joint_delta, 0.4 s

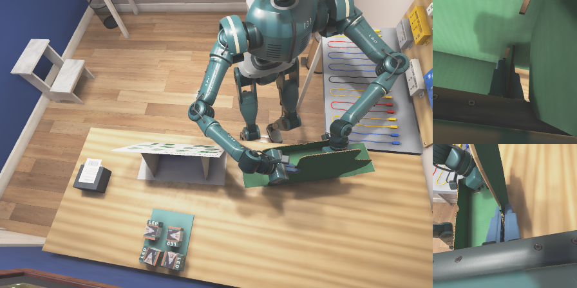R joints 65 40 -53 74 -70 69 -61, 591 -140 197, 18 80 -57, 98 -16 9, 2. L joints 77 23 -101 83 -135 55 -111, 607 68 22, 59 -9 -80, 16 99 0, 2. Torso joints 410. Base. Camera 787 -400 1035, -42 1 -91, 26 96 -11

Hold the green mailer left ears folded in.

R512466480504464465548498 L506537494486528454437498 B500500500
